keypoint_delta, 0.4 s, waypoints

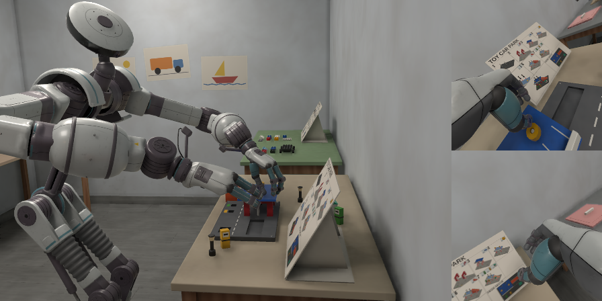R 42 348 1132, 66 59 47, 59 0 -81, 49, tips 21 23 153, 30 93 154, 6 93 154. L 138 478 1596, 15 98 -13, -71 20 67, 34, tips 17 -33 152, 30 -87 155, 6 -87 154. Base. Camera 601, -1 20 98, 100 4 0

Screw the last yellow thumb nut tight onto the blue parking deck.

R499500500498500503503500496t500500500i500500500m500500500 L467501507500500499494503505t506500502i500504500m500503500 B500500500
